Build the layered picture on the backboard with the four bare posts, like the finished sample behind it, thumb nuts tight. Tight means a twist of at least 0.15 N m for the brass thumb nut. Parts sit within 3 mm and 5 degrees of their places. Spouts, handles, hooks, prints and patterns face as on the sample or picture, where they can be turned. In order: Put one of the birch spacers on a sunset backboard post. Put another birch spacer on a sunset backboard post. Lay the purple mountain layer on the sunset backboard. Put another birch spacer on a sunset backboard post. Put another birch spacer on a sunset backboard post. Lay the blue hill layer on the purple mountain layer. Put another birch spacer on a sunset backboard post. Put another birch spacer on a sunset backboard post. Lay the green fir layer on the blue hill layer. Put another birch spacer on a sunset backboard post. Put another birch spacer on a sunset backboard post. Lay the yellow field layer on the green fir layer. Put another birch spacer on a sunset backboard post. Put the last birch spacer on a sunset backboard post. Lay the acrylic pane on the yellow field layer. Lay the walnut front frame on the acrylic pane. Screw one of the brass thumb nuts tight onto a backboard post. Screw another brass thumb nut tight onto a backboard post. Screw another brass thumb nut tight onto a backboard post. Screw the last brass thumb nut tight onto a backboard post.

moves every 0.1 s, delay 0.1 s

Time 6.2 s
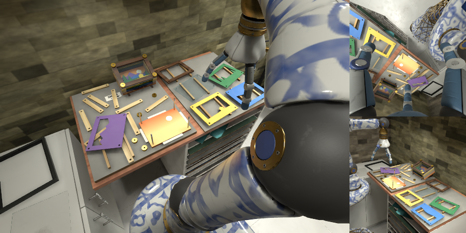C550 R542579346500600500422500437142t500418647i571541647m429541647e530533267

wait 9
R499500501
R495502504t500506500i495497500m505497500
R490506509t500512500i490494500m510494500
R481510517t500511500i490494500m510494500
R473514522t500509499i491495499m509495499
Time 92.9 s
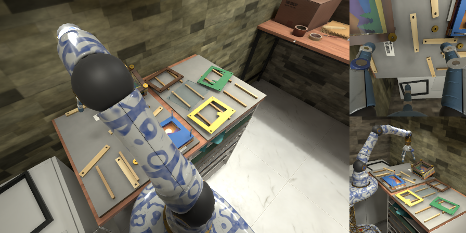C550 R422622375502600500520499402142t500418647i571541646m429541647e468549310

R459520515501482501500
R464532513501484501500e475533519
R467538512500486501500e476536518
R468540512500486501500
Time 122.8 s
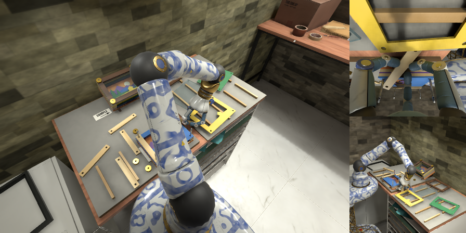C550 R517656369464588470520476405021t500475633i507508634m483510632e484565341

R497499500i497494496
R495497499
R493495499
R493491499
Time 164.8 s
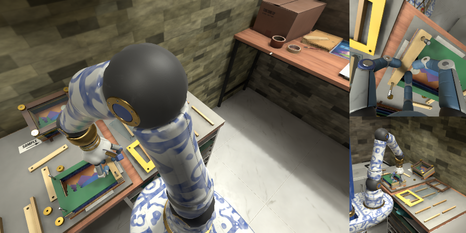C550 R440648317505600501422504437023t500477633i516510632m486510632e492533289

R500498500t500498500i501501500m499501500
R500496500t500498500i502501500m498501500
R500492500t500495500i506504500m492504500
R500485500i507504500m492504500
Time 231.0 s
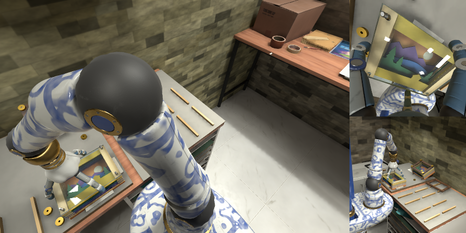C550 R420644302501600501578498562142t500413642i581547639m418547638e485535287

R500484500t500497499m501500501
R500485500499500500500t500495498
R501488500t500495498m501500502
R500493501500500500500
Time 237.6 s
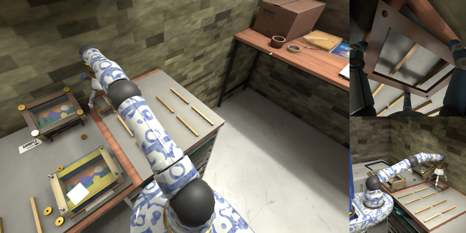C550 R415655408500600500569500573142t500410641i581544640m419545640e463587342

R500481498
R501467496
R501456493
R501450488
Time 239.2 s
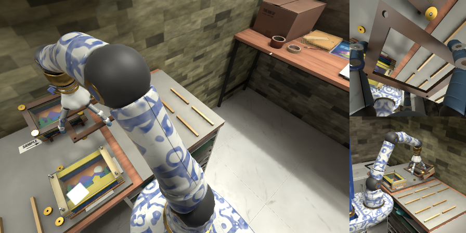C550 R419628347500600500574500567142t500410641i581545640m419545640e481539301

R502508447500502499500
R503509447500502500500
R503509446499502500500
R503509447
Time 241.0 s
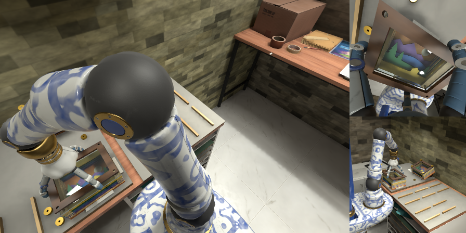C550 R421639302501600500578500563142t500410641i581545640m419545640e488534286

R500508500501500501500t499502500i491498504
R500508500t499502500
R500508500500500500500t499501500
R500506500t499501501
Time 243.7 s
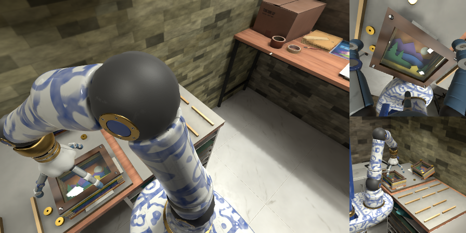C550 R421636302500600500578500563142t500402636i585549636m415549636e490533285

Rt500514509i488493509m512493509
Rt500512508i489494508m511494508
Rt500507504
hold
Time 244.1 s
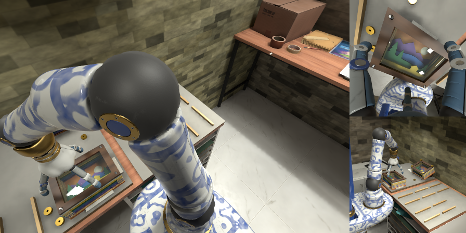C550 R421636302500600500578500563142t500416646i574542645m426542645e490533285

hold
hold
R499496500500495500500t500506500i495497500m505497500
R497492501500489500500t500511500i490494500m510494500
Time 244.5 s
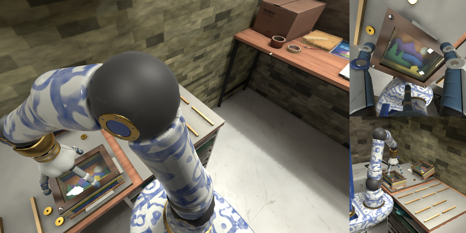C550 R421635302500600500576500565142t500419647i570540647m430541647e490533285

R495488503500480500500t500511500i490494500m510494500
R494485504500472500500t500509500i491495500m510494500
R493488504500468500500t500507500i491495500m510494500
R492493503500467500500t500506500i491495500m510494500
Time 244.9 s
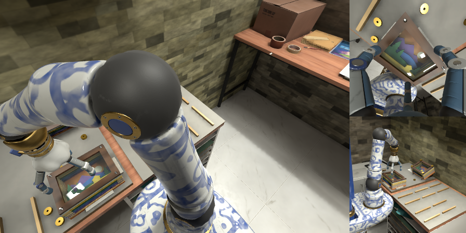C550 R418629304500600500545500589117t500432647i558533647m443533647e490533286

R492496504500466500500t500506500i491495500m510494500
R492497504500466500500t500506500i491495500m510494500
R493498504500465500500t500507500i491495500m510494500
R493498504500465500500t500508500i491495500m510494500
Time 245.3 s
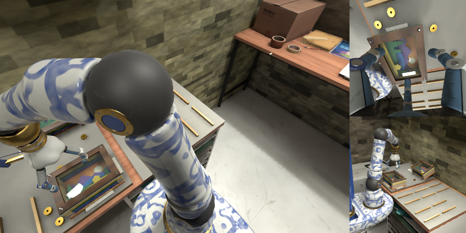C550 R414628305500600500494500600094t500440647i547527647m455526647e488534287

R492498504500466500500t500508499i490494498m510494495
R492498504500466500500t500509500i490494494m510494491
R492498504500466500500t500509500i490494490m511494487e495503509
R493499504500466500500t500509499i489494488m510494490
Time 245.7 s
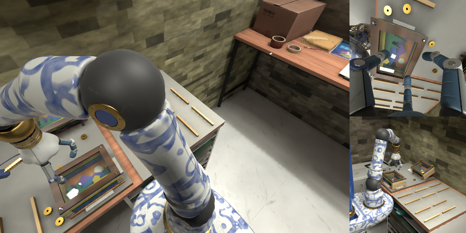C550 R411627307500600500444500583067t500451647i534520642m468518639e485535290

R492500504500465500500t500511493i490494491m509495494
R492500503500465500500t500512489i492495495m503498498
R492500504500466500500t500512488i497498498m504498499
R493500504500466500500t500511492i497498499
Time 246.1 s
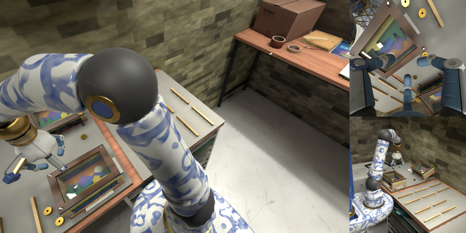C550 R407627309501600500410501543044t500466637i524514633m476514633e482537294

R493501504500465500500t500508496m502499500
R492501504500465500500t500500503i496498499m503499499
R492500504500466501500t500494503i499500500m501500500
R492501504500466501500t500499499
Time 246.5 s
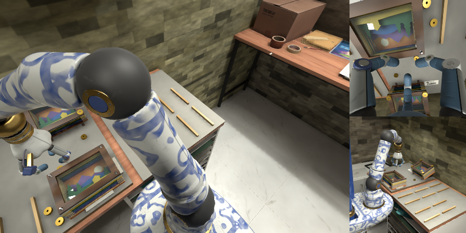C550 R404628310500600500400500491038t500469636i522512632m479513632e480539297

R492501504500466500500t500503497m499500500
R492501504500465500500
R493501504500466500500t500503499
R493501504501466500500t500503499
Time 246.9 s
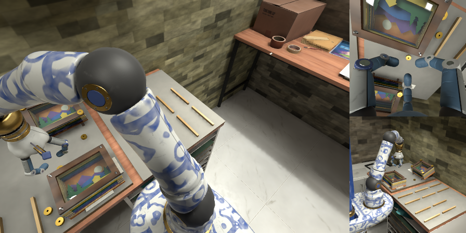C550 R400628312501600500419500442037t500472633i522513632m478513632e477541301

R492501504500465500500t500502500
R492502504500466500500
R493504504500465500500
R493505503500465500500
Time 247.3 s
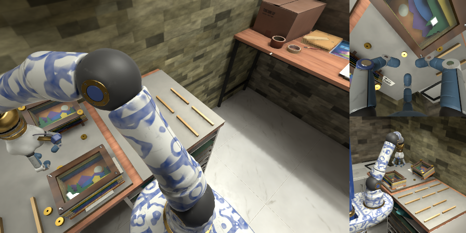C550 R397629314501600500461501408035t500474633i522513632m478513632e474544306

R492506504500466501500
R492507504500466501500
R493509504500466500500
R492511504500466500500
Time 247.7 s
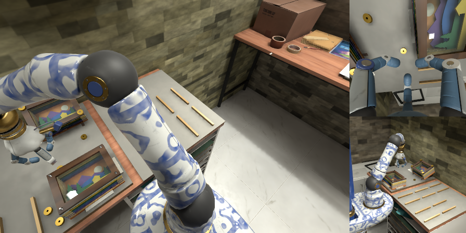C550 R393633316501600500513500401035t500474633i522513632m478513632e471548311

R492519504500466500500e492515517
R493529504500468500500
R494537503500475501500
R497540502500482501500
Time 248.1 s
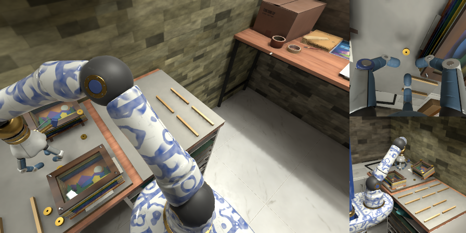C550 R390644317501600500556499417035t500474633i522513632m478513632e467555318

R499533501500490500500
R499522500500496500500
R500511500
hold
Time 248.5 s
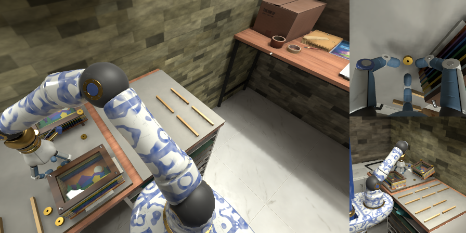C550 R390655317501600500564499423035t500474633i522513632m478513632e464559321

R500499500
hold
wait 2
R500503500
R500507500500499501500
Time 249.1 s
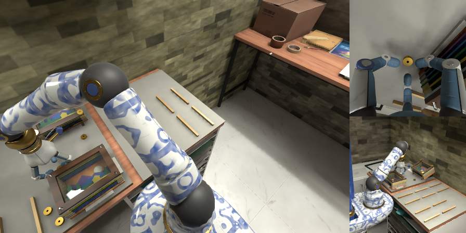C550 R390655317501600500564499423035t500474633i522513632m478513632e463559321

R500511500
R501513500
R501511499501500500500
R500507500
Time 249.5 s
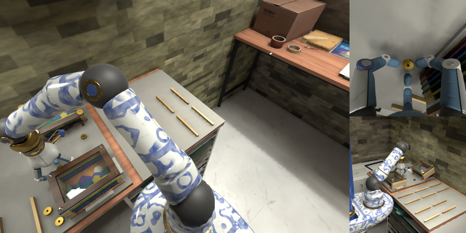C550 R390660317500600500565500424035t500474633i522513632m478513632e462561322

hold
R500500500
Rt500503500i498499500m502499500
Rt500505500i496497500m504498500
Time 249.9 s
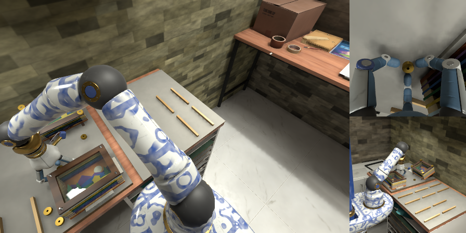C550 R390661317500600501565501424035t500474633i522513632m478513632e462561322

hold
Rt500504500i496497500m504498500
Rt500503500i496498500m504498500
Rt500503500i496498500m504498500
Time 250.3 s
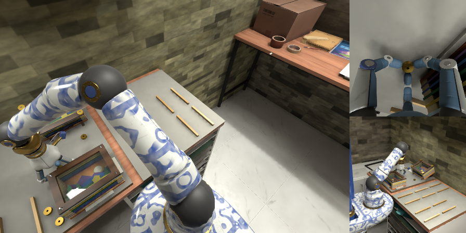C550 R390661317500600501565501424025t500479633i518510632m482511632e462561322

Rt500504500i496498500m504498500
Rt500499500i500500499m502499500
Rt500501498i497498498m502499498
Rt500503497i495497496m505497496
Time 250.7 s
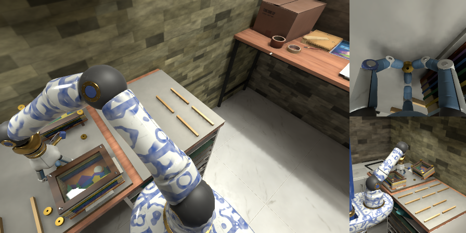C550 R390661317500600501565501424022t500480633i516509633m484509633e462561322

Ri493496496m506497496
R500498500i495498498m504498498
R500495500i496498498
R500490500
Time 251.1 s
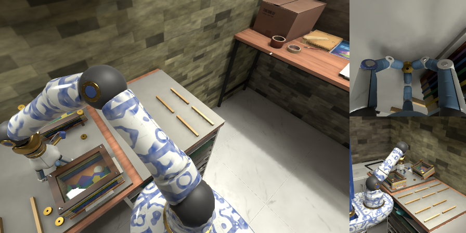C550 R390661317500600501565501424020t500481632i515509632m485509632e462561321

R501486500t500502499
R501487500
R500490500
R500495500
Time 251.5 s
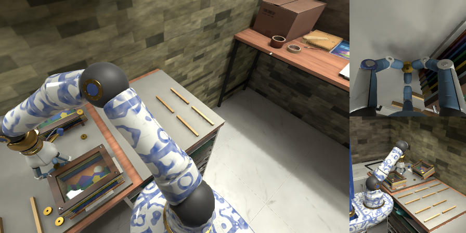C550 R390655317500600501565501424020t500481632i515509632m485509632e464559321

R500498500
hold
hold
R500493500
R501485499500498500500
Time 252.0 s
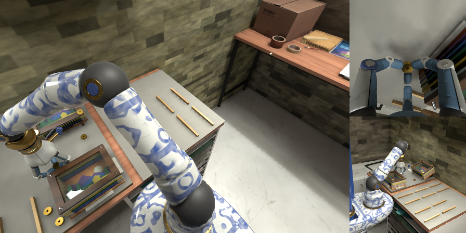C550 R390655317500600501565501424020t500481632i515509632m485509632e464558320

R502475497500494500500
R503467494500490500500
R505466490500483499500
R507470486500476499500
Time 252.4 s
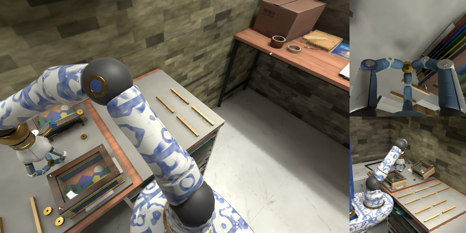C550 R391643315500600501573501432020t500481632i515509632m485509632e469553318

R509477483499471499500t500503499i495497497m505497497
R510485482499469499500t500504498i494496496m506496496
R508490483500471499500
R507493484500474499500
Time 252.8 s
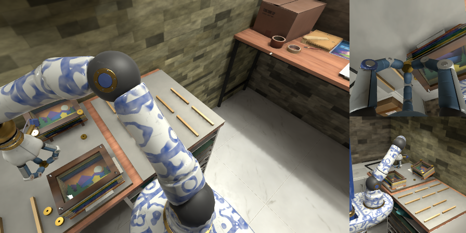C550 R394634308501600501596500470019t500481632i515508632m485508632e473550317

R506496488499480500500
R504498493499487500500
R502498497
hold
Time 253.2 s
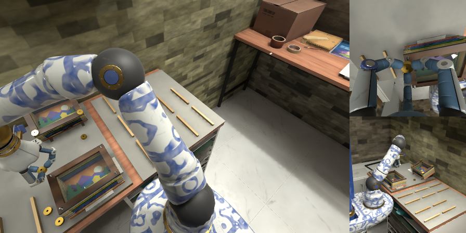C550 R396632303501600500600499497019t500481632i515508632m485508631e474550317

R500500500500500500500
hold
R500501500
R501503500
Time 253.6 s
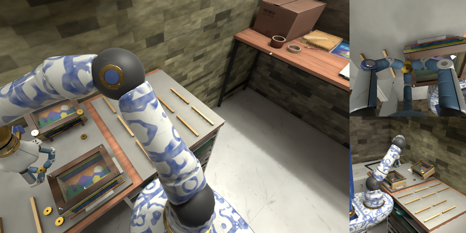C550 R397632303501600500600499497019t500481632i515508632m485508631e474550318

R501507500
R501513500
R501516500
R500514501
